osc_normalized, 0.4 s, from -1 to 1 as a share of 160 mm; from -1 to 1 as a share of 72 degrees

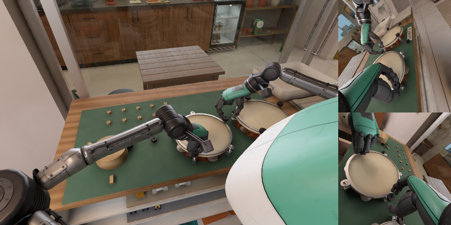R 603 -131 97, -2 -1 -100, 49 87 -1, 31, tips 15 24 125, 24 70 126, 6 70 125, -10 41 63, -22 40 56. L 468 51 80, -1 1 -100, -53 85 1, 16, tips 17 -31 124, 24 -63 125, 6 -63 125, -9 -40 61, -21 -40 55. Base. Camera 112 214 569, 75 -16 -64, -22 -98 -1

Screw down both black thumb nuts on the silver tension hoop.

[0.006, -0.012, 0.008, 0.010, -0.003, 0.660, 0.34, -0.001, -0.007, -0.002, 0.000, 0.000, 0.000, 0.000, 0.000, 0.000, 0.000, 0.000, 0.010, 0.004, 0.000, 0.009, 0.006, 0.002, -0.001, -0.006, -0.002, -0.348, 0.97, 0.000, 0.000, 0.000, 0.000, 0.000, 0.000, 0.000, 0.000, 0.000, -0.006, 0.000, -0.019, -0.003, 0.002, -0.011, 0.000, 0.000, 0.000]
